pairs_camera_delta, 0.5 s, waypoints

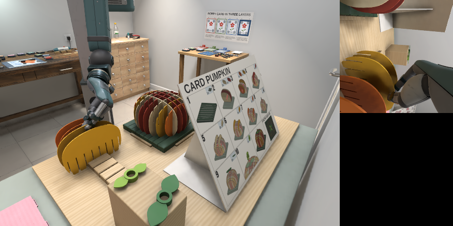R -231 34 533, -45 86 -23, 75 22 -62, 0, tips 15 39 124, 17 52 126, 7 44 71. Base. Camera 1246, 1 -88 -47

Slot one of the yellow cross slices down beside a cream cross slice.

position x=-1 y=-29 z=-16 rotation rx=+0.0 ry=+0.0 rz=+0.0 thumb thumb_x=+0 thumb_y=+6 thumb_z=-2 index index_x=+1 index_y=-7 index_z=-2 middle middle_x=+0 middle_y=+0 middle_z=-4 | base forward=+0 left=+0 turn_left=+0.0
